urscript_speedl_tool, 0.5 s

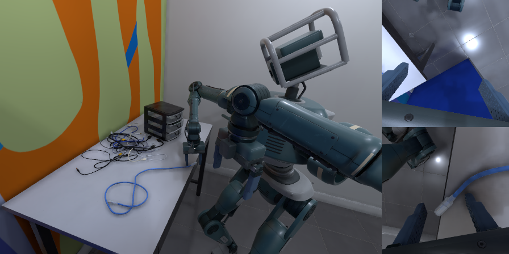R 75 602 807, 10 99 1, -99 10 -10, 60. L 133 308 363, 0 100 0, 48 0 -88, 110. Camera 618, 4 43 90, 100 -10 0

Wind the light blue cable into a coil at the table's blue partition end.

speedl(in_tool([0.000, 0.000, 0.000, 0.00, 0.00, 0.00]), a=5) # right
rq_move(216) # right
speedl(in_tool([0.000, 0.000, 0.000, 0.00, 0.00, 0.00]), a=5) # left
rq_move(0) # left
